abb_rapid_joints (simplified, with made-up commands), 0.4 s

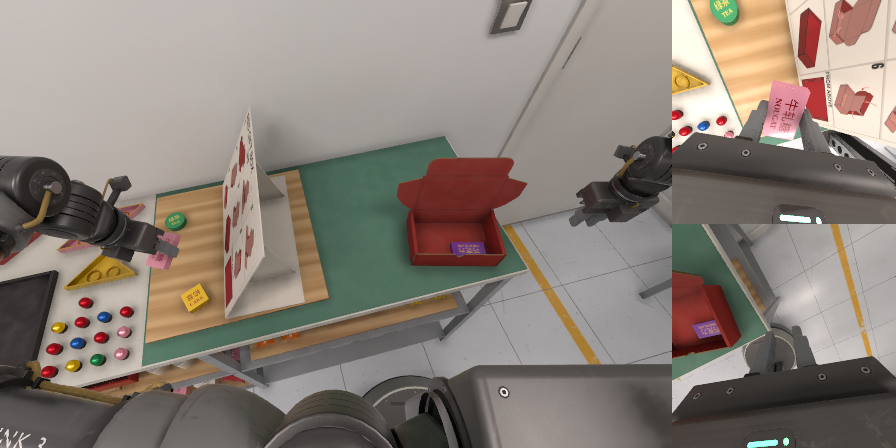R joints 98 41 -112 115 -71 -7 -16, 489 -278 161, 11 0 -99, -2 -100 0, 24. L joints 104 87 -108 90 -74 7 -99, 415 629 195, 21 -12 -97, -24 -97 7, 44. Torso joints 818. Base. Camera 101 247 766, 54 3 -84, 0 -100 -3
T_ROB_R: MoveAbsJ [98.3,40.6,-111.5,115.3,-71.0,-7.1,-15.5], v10, fine, tool0;
T_ROB_R: g_MoveTo 24.2;
T_ROB_L: MoveAbsJ [104.4,86.8,-107.5,90.1,-74.4,7.2,-99.2], v10, fine, tool0;
T_ROB_L: g_MoveTo 43.8;
Set_torso [818.2];
Set_base [0.0,0.0,0.0];

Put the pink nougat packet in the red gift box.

T_ROB_R: MoveAbsJ [98.3,40.6,-111.5,115.2,-70.9,-7.1,-15.6], v10, fine, tool0;
T_ROB_L: MoveAbsJ [109.3,88.5,-98.5,108.6,-75.4,8.9,-94.3], v400, fine, tool0;
T_ROB_L: g_MoveTo 41.6;
Set_base [0.1,0.0,0.0];
